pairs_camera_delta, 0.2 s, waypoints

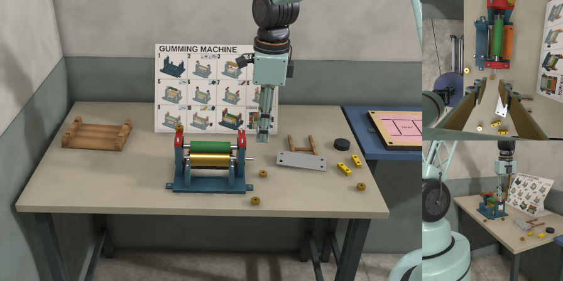R 144 -30 1225, -2 84 55, 11 -54 83, 39. Base. Camera 1627, 1 -84 -55

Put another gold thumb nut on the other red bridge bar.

position x=+11 y=+41 z=+24 rotation rx=+0.1 ry=-3.6 rz=-3.6 | base forward=+0 left=+0 turn_left=+0.0
